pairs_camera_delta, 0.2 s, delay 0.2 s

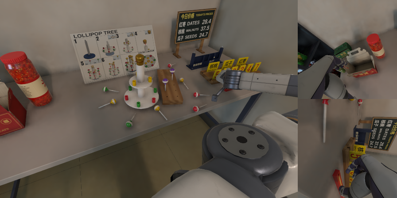R 422 -75 749, 73 27 63, -38 -62 69, 22, tips 15 21 124, 16 73 125, 6 44 74, -10 40 66, -21 39 60. L -482 -93 235, 0 75 67, 75 44 -50, 96, tips 15 12 123, 21 -106 124, 4 -106 125, -13 -107 122, -28 -104 102. Base. Head -48 42. Camera 480, 0 -75 -66

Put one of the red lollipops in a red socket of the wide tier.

R: position x=+0 y=-2 z=-2 grip=-1 thumb thumb_x=+0 thumb_y=-1 thumb_z=+0 index index_x=+0 index_y=+0 index_z=+0 middle middle_x=+0 middle_y=+0 middle_z=+0 ring ring_x=+0 ring_y=+0 ring_z=+0 little little_x=+1 little_y=+0 little_z=+0 | L: position x=+0 y=-2 z=-1 | base forward=+0 left=+0 turn_left=+0.0 | head pan=+0.2 tilt=+0.0
